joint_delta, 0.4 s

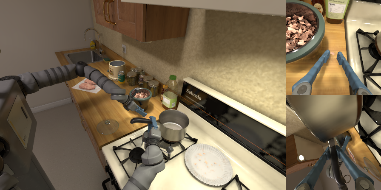R joints 41 40 -35 91 -75 46 -145, 660 -107 151, 45 89 -7, -29 8 -95, 10. L joints 90 25 -100 93 -154 82 57, 696 79 50, 64 2 -77, 3 -100 0, 26. Camera 355 -624 704, 36 75 -55, 91 -42 2

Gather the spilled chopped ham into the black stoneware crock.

R500500501501499499494490 L484494500475496480499500
